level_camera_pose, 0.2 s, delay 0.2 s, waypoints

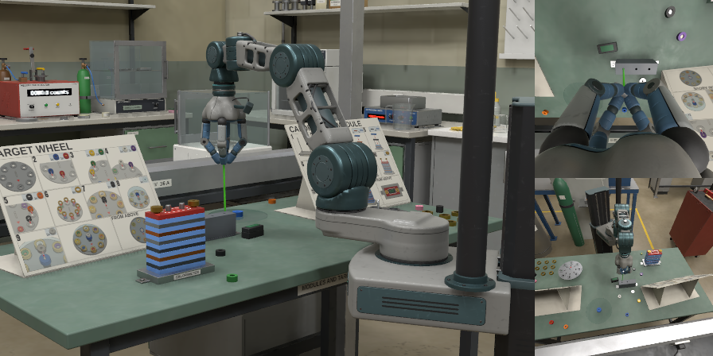R -110 274 1966, 0 100 1, -100 0 5, 6, tips 0 -12 157, 13 0 157, 0 13 157, -12 0 157. Base. Camera 1342, 0 16 99, 100 -1 0
R472568741500600501400500505006t500500500i500500500m500500500r500500500 B500500500

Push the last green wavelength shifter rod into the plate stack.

R469555723500600500400500506000t500511494i482500490m500482490r518500490
